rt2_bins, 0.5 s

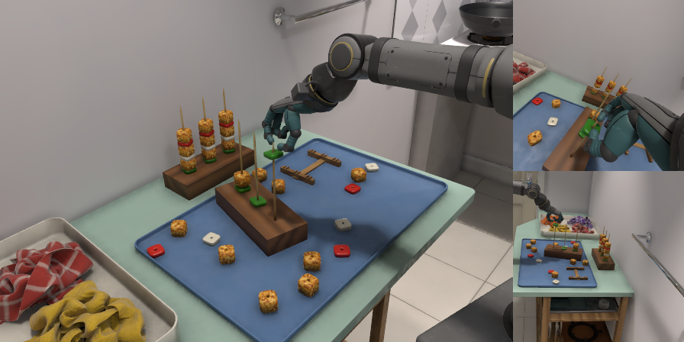R 467 254 195, 0 34 -94, 100 0 0, 9, tips 15 24 90, 15 55 92, 5 36 62. Base. Camera -141 634 578, 75 -42 -51, -51 -86 -5

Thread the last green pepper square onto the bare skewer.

0 129 129 128 128 128 128 227 128 128 128 128 128 128 128 128 128 128 128 128
